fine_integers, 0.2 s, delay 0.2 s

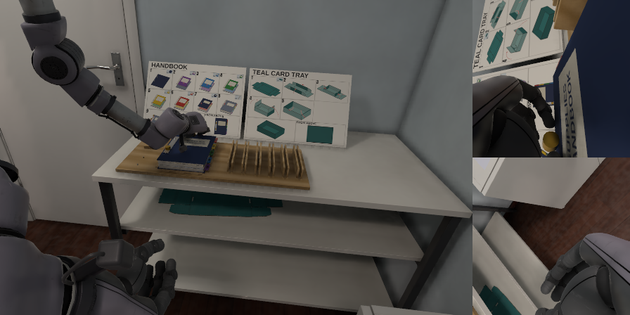R 273 -207 183, 37 90 -23, 26 -34 -91, 16, tips 15 31 124, 22 62 125, 5 62 125, -12 63 122, -31 63 109. L 381 486 55, -13 75 -64, -94 -30 -17, 15, tips 15 -26 108, 23 -67 110, 5 -44 74, -11 -40 66, -27 -38 59. Base. Camera 297 -485 491, 23 85 -48, 97 -23 5
27311,-20672,18324,-18351,129,-5432,1596,1510,3118,12429,2180,6218,12528,500,6209,12517,-1216,6263,12174,-3148,6327,10879,38150,48612,5474,-19947,13310,7631,1473,1468,-2565,10843,2273,-6717,10970,500,-4359,7383,-1129,-3984,6584,-2710,-3784,5912,0,0,0

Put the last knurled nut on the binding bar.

27300,-20675,18322,-18350,128,-5428,1604,1552,3110,12443,2215,6286,12526,500,6229,12576,-1238,6278,12180,-3119,6337,10877,38121,48605,5464,-19959,13328,7622,1259,1576,-2774,10841,2273,-6417,10970,500,-4360,7394,-1131,-3984,6593,-2715,-3783,5920,0,15,0
